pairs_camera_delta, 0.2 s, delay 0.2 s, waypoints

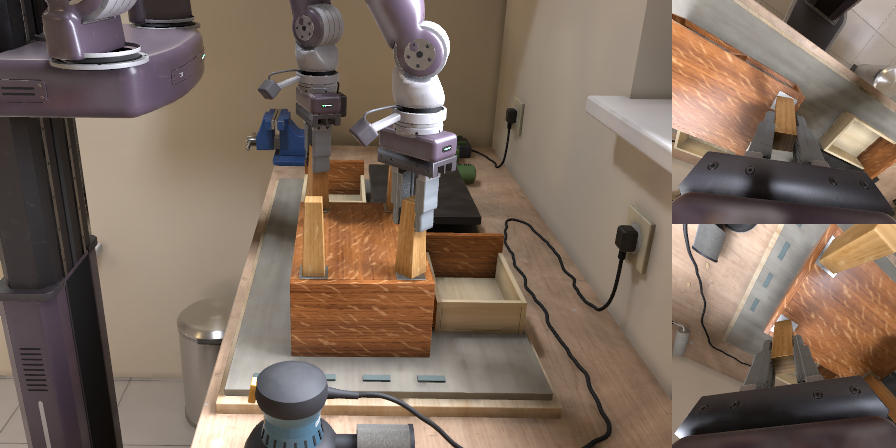R 105 -9 926, -1 92 39, -69 -28 66, 28. L -32 -106 1157, -1 92 39, -33 -37 87, 28. Base. Camera 589, 1 -92 -39

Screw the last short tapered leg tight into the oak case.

R: position x=+1 y=+0 z=+0 rotation rx=-0.7 ry=+49.4 rz=+20.6 grip=-10 | L: position x=+0 y=+0 z=+0 rotation rx=-0.5 ry=+49.4 rz=+21.1 grip=-28 | base forward=+0 left=+0 turn_left=+0.0
